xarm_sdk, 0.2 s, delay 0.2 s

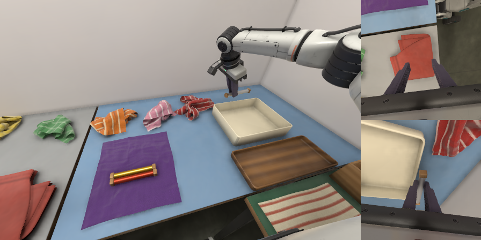R 623 -414 102, 14 -42 -90, 99 9 11, 17. L 331 389 169, 0 0 -100, -100 1 0, 60. Base. Head -15 42. Camera 151 -22 425, 72 -19 -67, -26 -97 0
right.set_servo_cartesian([623.2, -413.7, 102.4, 173.0, 25.5, 92.2])
right.set_gripper_position(114)
left.set_servo_cartesian([331.2, 389.2, 168.5, -179.9, -0.1, -90.8])
left.set_gripper_position(398)
base.move(0.0, 0.0, 0.0)
head.move(-15.1, 42.0)

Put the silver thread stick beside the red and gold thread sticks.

right.set_servo_cartesian([577.9, -346.1, 108.6, 173.6, 25.3, 92.4])
right.set_gripper_position(79)
left.set_servo_cartesian([331.0, 389.2, 168.3, -179.9, -0.1, -90.8])
